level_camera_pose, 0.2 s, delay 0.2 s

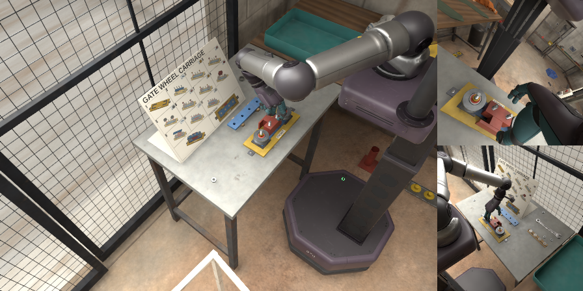R 148 975 857, 0 100 0, 75 0 -66, 68, tips 15 4 124, 23 90 126, 6 85 125, -10 41 65, -22 39 59. Base. Camera 1883, -5 81 59, 100 6 0
R537744464500600500575500434068t500500500i500500500m500500500r500500500l500500500 B500500500

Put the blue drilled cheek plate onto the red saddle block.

R537744464500600500575500434072t500484499i492516498m500459451r500499501l500500501
